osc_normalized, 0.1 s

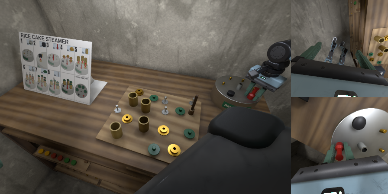R 253 -683 102, 0 0 -100, 100 -7 0, 28. L 376 163 291, 0 0 -100, 27 -96 0, 110. Base. Head -36 45. Camera 170 -48 535, 57 -42 -71, -59 -81 0

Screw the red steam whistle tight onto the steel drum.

[-0.003, 0.000, 0.000, -0.004, 0.004, 0.005, 0.73, 0.000, 0.000, 0.000, 0.000, 0.000, 0.000, -1.00, 0.000, 0.000, 0.000, 0.000, 0.000]
